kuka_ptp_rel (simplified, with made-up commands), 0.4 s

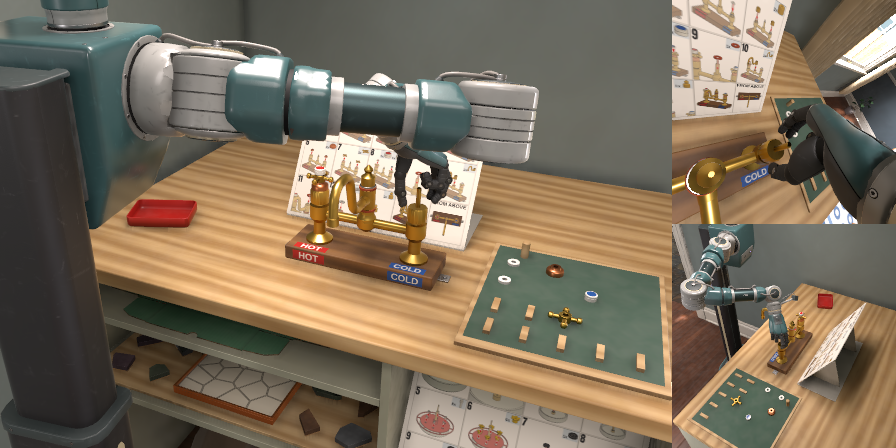R joints 72 79 -86 119 44 -85 99, 465 -383 1024, -1 0 -100, 60 -80 -1, 48, tips 15 15 125, 24 78 125, 7 78 125, -10 40 66, -22 39 59. Torso joints 805. Base. Camera -636 -498 1512, 87 22 -45, 25 -97 2

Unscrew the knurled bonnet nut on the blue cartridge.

PTP_REL {A1 -2.17, A2 -2.85, A3 -0.45, A4 -2.01, A5 -1.40, A6 -3.13, A7 6.83}
